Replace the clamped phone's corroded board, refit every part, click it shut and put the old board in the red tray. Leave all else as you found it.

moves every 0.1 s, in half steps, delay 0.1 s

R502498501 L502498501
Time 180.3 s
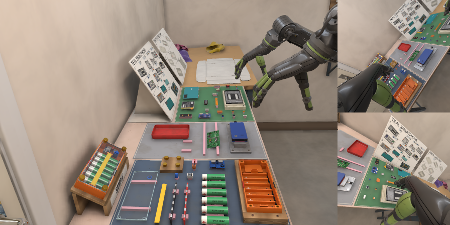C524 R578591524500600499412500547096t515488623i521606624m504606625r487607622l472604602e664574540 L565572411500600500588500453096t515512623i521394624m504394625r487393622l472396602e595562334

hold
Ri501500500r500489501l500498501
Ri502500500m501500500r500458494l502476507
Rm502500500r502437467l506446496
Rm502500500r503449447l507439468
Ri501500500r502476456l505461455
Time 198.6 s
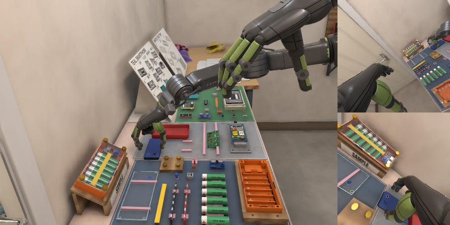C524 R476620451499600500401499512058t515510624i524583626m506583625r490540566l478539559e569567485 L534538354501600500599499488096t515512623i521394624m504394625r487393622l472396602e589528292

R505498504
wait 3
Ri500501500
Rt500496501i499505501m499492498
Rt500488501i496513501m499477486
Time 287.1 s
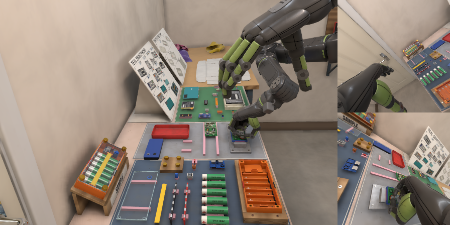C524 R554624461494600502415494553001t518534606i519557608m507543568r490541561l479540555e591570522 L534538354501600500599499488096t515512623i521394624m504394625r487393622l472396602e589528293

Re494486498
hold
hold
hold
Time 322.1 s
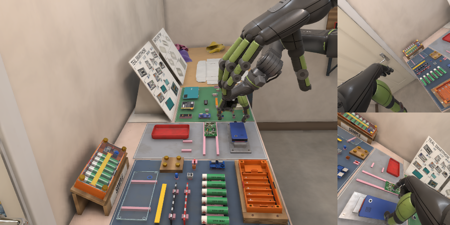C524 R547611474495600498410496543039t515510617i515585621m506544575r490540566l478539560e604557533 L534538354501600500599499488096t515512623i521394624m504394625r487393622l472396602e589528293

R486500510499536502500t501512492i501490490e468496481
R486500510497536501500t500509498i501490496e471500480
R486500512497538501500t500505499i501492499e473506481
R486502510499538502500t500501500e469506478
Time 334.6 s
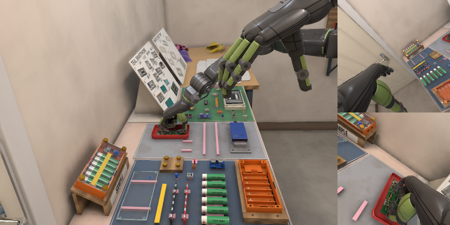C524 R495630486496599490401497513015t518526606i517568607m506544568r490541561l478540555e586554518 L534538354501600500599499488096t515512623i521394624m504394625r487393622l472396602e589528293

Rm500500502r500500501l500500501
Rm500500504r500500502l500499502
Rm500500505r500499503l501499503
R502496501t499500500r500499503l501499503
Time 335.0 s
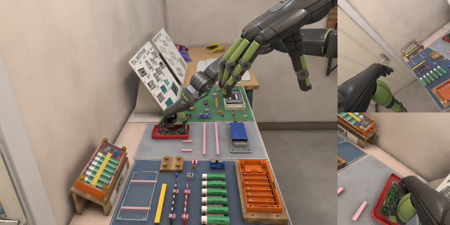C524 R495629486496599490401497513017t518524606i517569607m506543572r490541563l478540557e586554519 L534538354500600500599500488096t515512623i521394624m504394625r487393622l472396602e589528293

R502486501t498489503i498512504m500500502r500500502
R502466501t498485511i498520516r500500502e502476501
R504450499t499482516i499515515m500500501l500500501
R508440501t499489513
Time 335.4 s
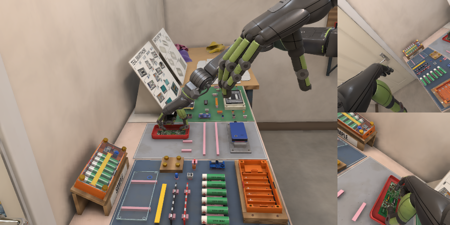C524 R495623486495599490401497513040t516510617i515587622m506543574r490540566l479539559e587549519 L534538354500600500599500488096t515512623i521394624m504394625r487393622l472396602e589528293

R521434498503500499500t499495506i500502502
R542428494505500497500
R559426492505500497500t500499500
R568426490508500496500t500499500
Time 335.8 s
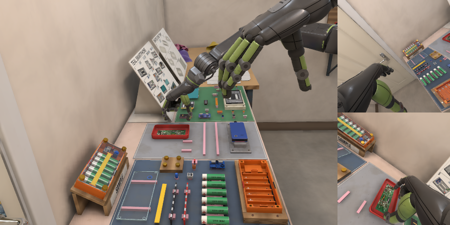C524 R503608485496600493401497513046t515505623i515589624m506543574r490540566l478539560e593541524 L534538354501600500599499488096t515512623i521394624m504394625r487393622l472396602e589528293

R570430491508500496500
R566434492506500495500
R555446492504500495500
R540460494503500497500
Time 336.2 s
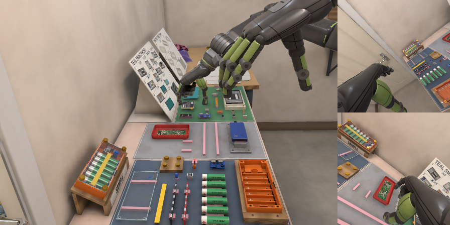C524 R517594483499600498401499513047t515504623i515589624m506543574r490540566l478539560e601534529 L534538354500600500599500488096t515512623i521394624m504394625r487393622l472396602e589528293

R522476497
R511488499501500498500
hold
hold
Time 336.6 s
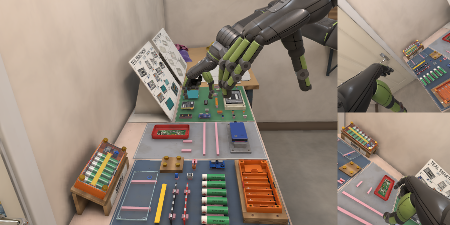C524 R520591483500600499401500513047t515504623i515589624m506543574r490540566l478539560e603533530 L534538354501600500599499488096t515512623i521394624m504394625r487393622l472396602e589528293

hold
hold
hold
hold
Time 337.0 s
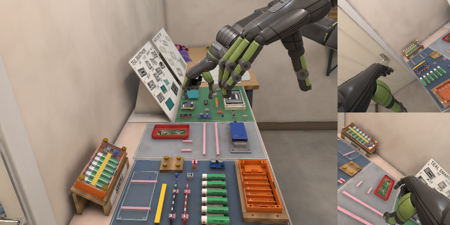C524 R520591483500600499401500513047t515504623i515589624m506543574r490540566l478539560e603533530 L534538354500600500599499488096t515512623i521394624m504394625r487393622l472396602e589528293

hold
hold
hold
hold
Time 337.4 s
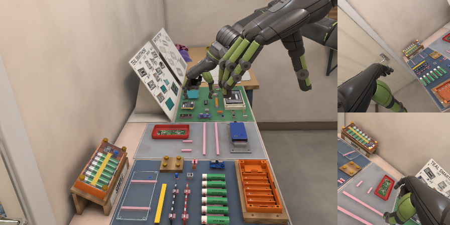C524 R520591483500600499401500513047t515504623i515589624m506543574r490540566l478539560e603533530 L534538354500600500599500488096t515512623i521394624m504394625r487393622l472396602e589528293

done
